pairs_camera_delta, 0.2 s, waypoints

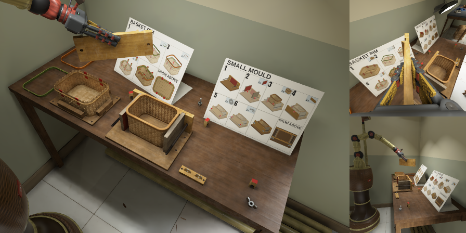R -245 -313 968, 77 26 58, 22 75 -62, 17. Base. Camera 869, 6 -66 -75

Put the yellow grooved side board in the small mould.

position x=+31 y=+102 z=-51 rotation rx=-1.9 ry=+10.6 rz=+11.5 grip=-17 | base forward=-1 left=+0 turn_left=+0.0
